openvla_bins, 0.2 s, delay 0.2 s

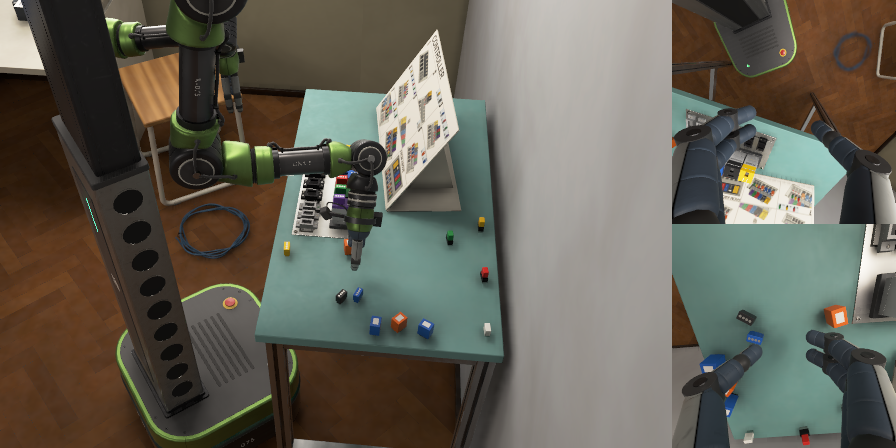R 44 64 1588, -6 66 75, 8 -74 67, 48, tips 0 -33 145, 12 32 147, -12 32 147. L -258 -318 1809, 5 72 70, -16 -68 71, 61, tips 0 39 146, 12 -39 147, -12 -39 147. Base. Camera 1303, 1 -68 -73

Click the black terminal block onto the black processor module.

124 135 128 127 133 132 97 128 128 128 128 128 128 128 128 128 128 128 128 128 128 128 123 128 128 128 128 128 128 128 128 128 128 128 128
